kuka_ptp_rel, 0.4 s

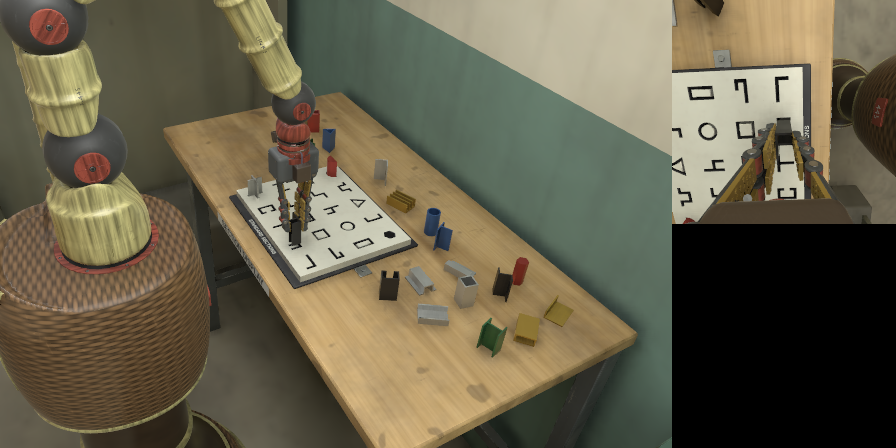R joints -5 -3 41 117 1 25 87, 404 36 88, 0 0 -100, -99 -13 0, 21. Torso joints 269. Base. Camera 70 -939 876, 32 72 -61, 93 -37 4

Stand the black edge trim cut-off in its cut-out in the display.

PTP_REL {A1 0.10, A2 1.49, A3 1.11, A4 -0.70, A5 -0.03, A6 -1.76, A7 -0.07}
GRIP(0.0)
